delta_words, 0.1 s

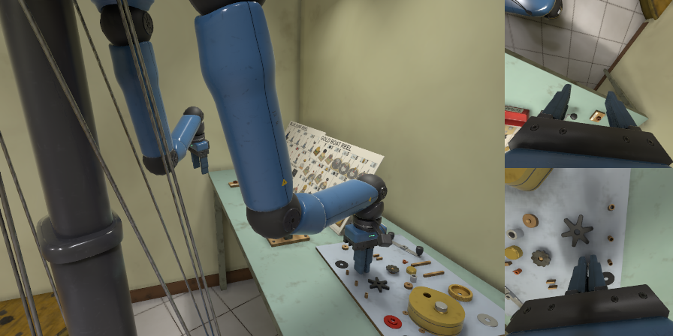R 279 497 686, 0 100 0, -95 0 -31, 8. L -227 364 1198, 2 99 14, -59 -10 80, 64. Base. Camera 527, -1 30 96, 100 3 0

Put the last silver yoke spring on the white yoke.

R right 0 close 1 B500500500
